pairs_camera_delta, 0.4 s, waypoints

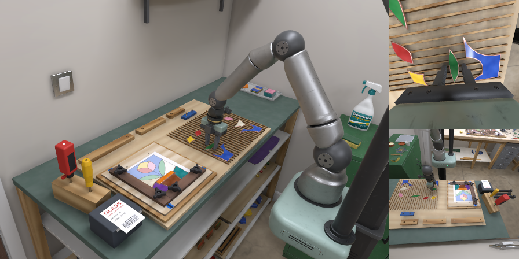R 75 67 1318, -8 86 51, 77 38 -51, 36. Base. Camera 762, 8 -86 -51

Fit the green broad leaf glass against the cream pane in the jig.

position x=+0 y=+0 z=+0 rotation rx=+0.0 ry=-0.1 rz=+0.0 grip=-36 | base forward=+0 left=+0 turn_left=+0.0
